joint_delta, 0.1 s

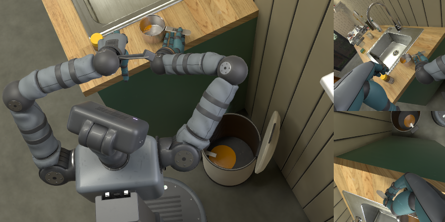R joints -50 141 45 124 57 -68 -77, 513 -212 1052, 96 -25 -11, -13 -6 -99, 0, tips 16 39 124, 22 51 125, 8 50 124, -12 48 118, -28 49 109. L joints 152 9 -86 85 114 -99 79, 320 -52 1286, 0 0 -100, -100 0 0, 96, tips 15 12 123, 21 -106 124, 4 -106 125, -13 -107 122, -28 -104 102. Torso joints 725. Camera -308 -238 2508, 35 6 -93, -9 -99 -10

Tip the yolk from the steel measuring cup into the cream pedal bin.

R500499499501500501500501t502535481i497479489m497492496r501496498l500501500 L500500500499500500500500
